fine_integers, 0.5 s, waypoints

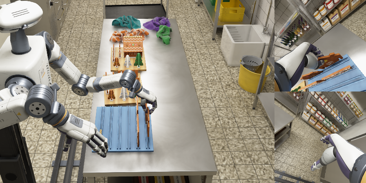R 365 -507 1430, 0 0 -100, 100 0 0, 96, tips 15 -12 123, 21 106 124, 4 106 125, -13 107 122, -28 104 102. L 594 135 1049, 0 0 -100, -100 -1 0, 4, tips 15 -38 124, 23 -57 125, 7 -57 125, -10 -40 59, -21 -40 53. Base. Camera 511 -1254 2189, 1 81 -59, 100 -1 1
36547,-50717,142958,-22213,-22214,2,9600,1492,-1203,12306,2112,10565,12424,394,10633,12532,-1255,10669,12163,-2814,10436,10223,59378,13517,104929,-22302,22083,-63,373,1520,-3826,12424,2334,-5707,12477,698,-5690,12512,-985,-4036,5876,-2127,-3995,5322,0,0,0

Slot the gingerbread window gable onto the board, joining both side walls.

36537,-50701,142967,-22214,-22215,2,9600,1492,-1200,12307,2113,10562,12425,393,10631,12533,-1256,10666,12164,-2814,10435,10224,58486,21205,113726,-22382,21992,-53,0,1610,-4911,12068,2261,-5305,12376,598,-5197,12302,-988,-4110,5725,-2124,-4089,5161,-1,-2,-3
